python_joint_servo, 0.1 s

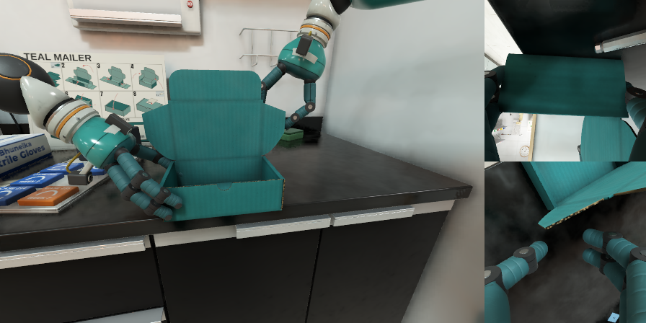R joints 96 42 -66 54 109 -85 -40, 607 -100 131, -4 40 -92, 30 88 37, 36, tips 0 -27 145, 12 26 147, -12 26 147. L joints 59 57 -48 96 106 -56 -139, 501 93 32, 8 -74 -67, 99 11 0, 107, tips 0 61 146, 12 -63 147, -12 -63 147. Torso joints 471. Base. Head -3 20. Camera 201 -5 182, 94 -5 -34, -6 -100 0
right.servo_j([1.675, 0.725, -1.155, 0.941, 1.900, -1.489, -0.699])
right.gripper.move(0.036)
right.move_thumb(0.000, -0.027, 0.145)
right.move_index(0.012, 0.026, 0.147)
right.move_middle(-0.012, 0.026, 0.147)
left.servo_j([1.026, 1.000, -0.836, 1.670, 1.855, -0.971, -2.429])
left.gripper.move(0.107)
left.move_thumb(0.000, 0.061, 0.146)
left.move_index(0.012, -0.063, 0.147)
left.move_middle(-0.012, -0.063, 0.147)
torso.move(0.471)
base.move(0.000, 0.000, 0.000)
head.move(-0.058, 0.351)

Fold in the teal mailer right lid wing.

right.servo_j([1.665, 0.718, -1.149, 1.007, 1.886, -1.449, -0.612])
right.gripper.move(0.040)
right.move_thumb(0.000, -0.030, 0.145)
right.move_index(0.012, 0.029, 0.147)
right.move_middle(-0.012, 0.029, 0.147)
left.servo_j([1.026, 1.000, -0.837, 1.671, 1.855, -0.970, -2.429])
left.gripper.move(0.092)
left.move_thumb(0.000, 0.033, 0.147)
left.move_index(0.012, -0.038, 0.149)
left.move_middle(-0.012, -0.040, 0.150)
